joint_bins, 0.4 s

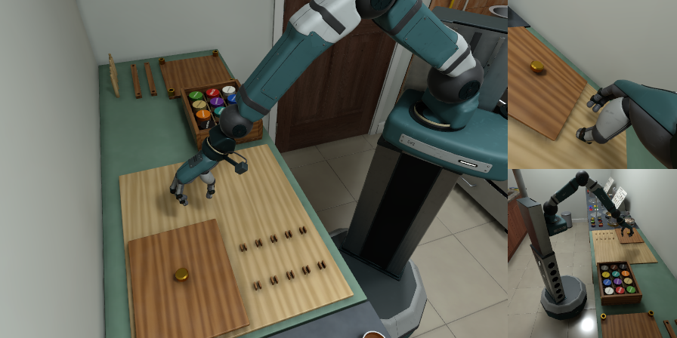R joints 44 46 95 2 -2, 528 -427 119, -2 -1 -100, 74 -67 -1, 46, tips 15 16 125, 24 77 126, 6 78 125. Torso joints 750. Base. Camera 921 7 767, -60 -40 -70, -56 83 1

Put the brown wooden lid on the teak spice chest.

102 145 93 146 131 122 128 128 128 128 128 128 128 128 128 128 128 128 128
